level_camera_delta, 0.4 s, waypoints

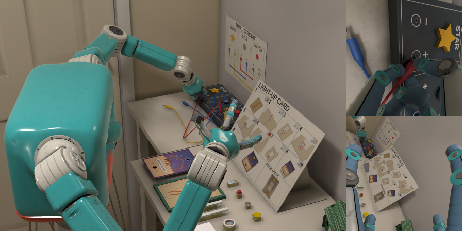R 122 727 1198, 30 11 95, 94 12 -31, 126, tips 0 -73 123, 72 0 123, 0 72 123, -72 0 123. L 88 1114 2105, 35 83 43, 26 -52 81, 0, tips 0 25 123, 8 0 126, 0 17 79, -12 0 125. Base. Camera 1159, -1 50 87, 100 2 0

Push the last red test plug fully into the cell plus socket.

R501500500 L500502500500500500500t500500500i508500501m500500501r491500500
